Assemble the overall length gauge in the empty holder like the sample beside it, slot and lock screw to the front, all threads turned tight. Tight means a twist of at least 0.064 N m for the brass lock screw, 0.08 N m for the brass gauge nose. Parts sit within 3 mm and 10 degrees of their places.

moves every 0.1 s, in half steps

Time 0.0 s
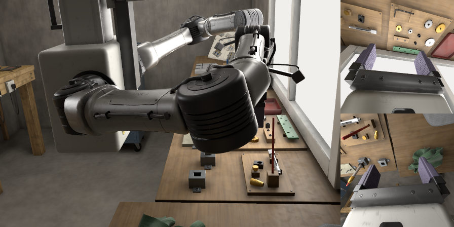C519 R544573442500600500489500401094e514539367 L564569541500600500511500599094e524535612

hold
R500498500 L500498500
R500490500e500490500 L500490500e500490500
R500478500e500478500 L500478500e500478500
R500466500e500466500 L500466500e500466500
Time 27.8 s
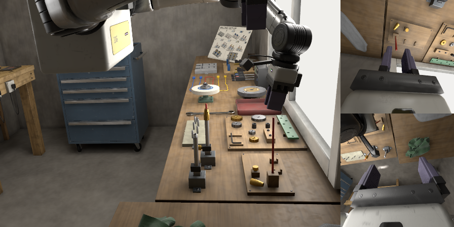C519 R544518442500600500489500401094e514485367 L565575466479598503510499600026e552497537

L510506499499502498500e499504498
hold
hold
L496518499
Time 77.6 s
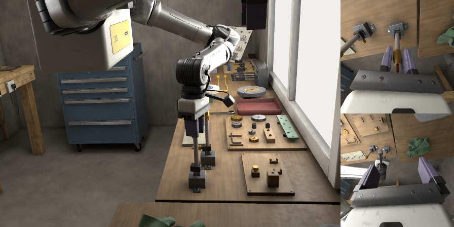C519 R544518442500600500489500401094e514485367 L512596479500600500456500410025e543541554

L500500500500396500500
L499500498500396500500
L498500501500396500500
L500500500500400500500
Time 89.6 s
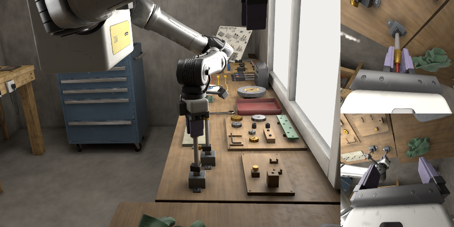C519 R544518442500600500489500401094e514485367 L512596479500600500519500402018e538550556

L500500500500616500500
L498500501500616500500
L498498501500616500500
L500498500500614500500
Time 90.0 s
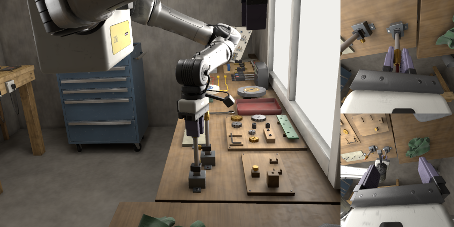C519 R544519442500600500489500401094e514485367 L512596479500600500442500419018e544539553

L500498500500614500500e520454483
L500498500500612500500
L500500500500592500500
L502500499500570500513
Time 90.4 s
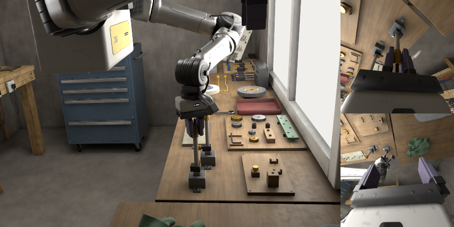C519 R544518442500600500489500401094e514485367 L512596479500600500402500481018e548530549

L500500500500554500500
L501500502502544499500
L500500500500536500500
L500500500500526500500
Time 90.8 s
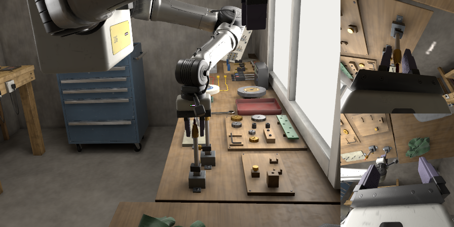C519 R544518442500600500489500401094e514485367 L512596479500600500401500513030e549526547

L500498500500514500500
hold
L500500500
hold
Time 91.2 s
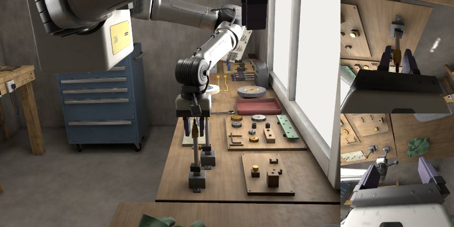C519 R544518442500600500489500401094e514485367 L512596479500600500402500520030e550525547

L500500500500492500500
L500500500500456500500
L500500500500416500500
L500500500500392500500
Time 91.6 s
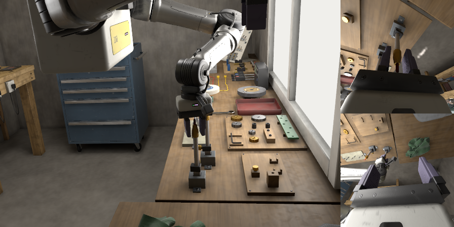C519 R544519442500600500489500401094e514485367 L512596479500600500402500480030e549528549

L500500500500388500500e480554523
L500500500500388500500
L498502501500388500500
L500500500500388500500
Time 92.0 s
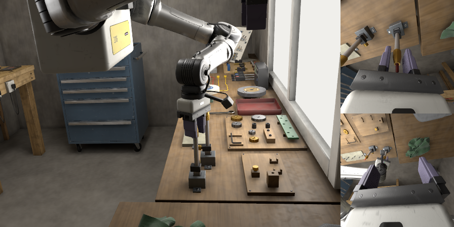C519 R544518442500600500489500401094e514485367 L512596479500600500447500415030e544539553

L500500500500388500500
L500500500500388500500
L499500498499388498500
L500500500500388500500
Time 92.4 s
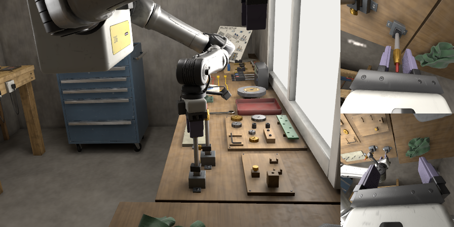C519 R544518442500600500489500401094e514485367 L512595479500600500524500403030e539549556

L500500500500392500500
L500500500502410499500
L500500500502434499478
L500500500500462500500
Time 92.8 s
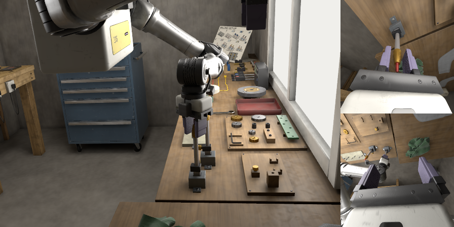C519 R544518442500600500489500401094e514485367 L512595479500600500573501432030e533557557

L500502500500488500500
L500500500500538500500
L501500497500584500500
L500500500500608500500
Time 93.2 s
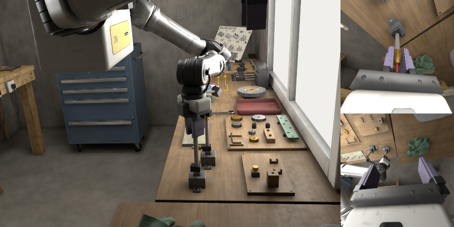C519 R544518442500600500489500401094e514485367 L512596478500600500546500411018e535554556

L500500500500612500500
L500500500498612501500
L500500500500612500500e526456490
L500500500500612500500
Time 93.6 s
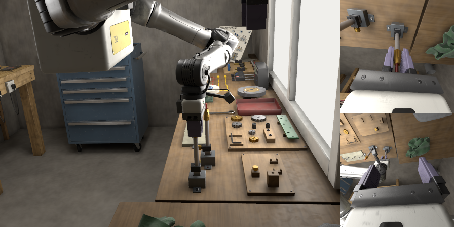C519 R544519442500600500489500401094e514485367 L512596479501600500469500405018e542544554

L498498501501614502500
L500498500501614502500
L500498500500614500500
L500500500500612500500
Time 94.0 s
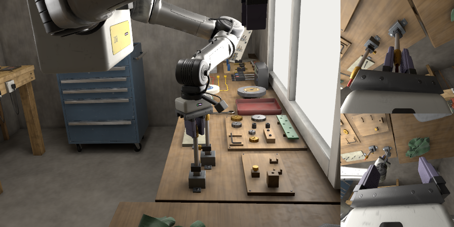C519 R544518442500600500489500401094e514485367 L512596479500600500410500456018e547534551

L500500500500608500500
L500500500500590500500
L501500502500568500500
L500498500500544500500
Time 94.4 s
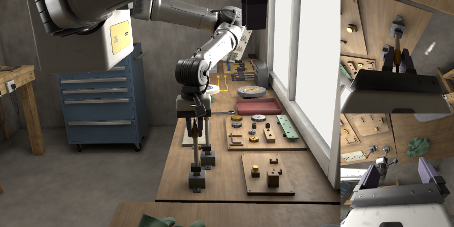C519 R544518442500600500489500401094e514485367 L512596479500600500401500512018e549526547

L500498500500524500500
L500498500500510500500
hold
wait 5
L502498499500502500512
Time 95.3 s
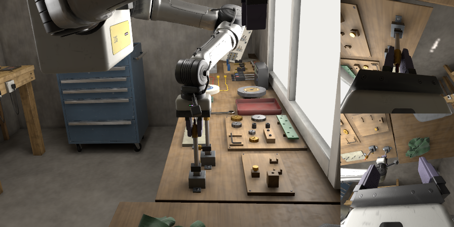C519 R544518442500600500489500401094e514485367 L512596479500600500402500519018e550525547

hold
hold
L500498500
hold
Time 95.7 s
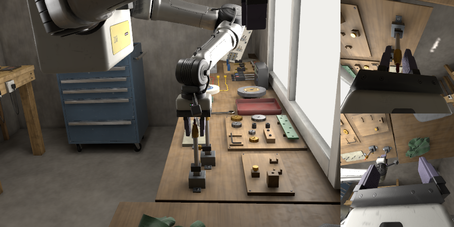C519 R544518442500600500489500401094e514485367 L512595479500600500402500520030e550524547

hold
L500500500
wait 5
L500502500
hold
hold
hold
